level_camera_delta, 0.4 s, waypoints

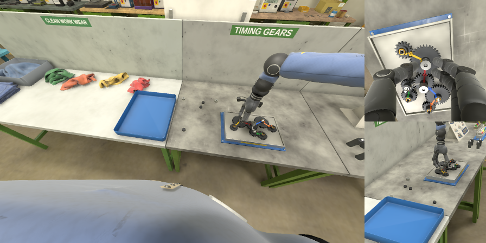R 389 630 484, 0 100 0, 40 0 92, 32, tips 0 -28 176, 15 27 178, -15 27 178. Base. Camera 712, 0 81 58, 100 1 0

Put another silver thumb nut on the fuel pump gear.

R478475547500459500499t500500500i500500500m500501499 B500500500
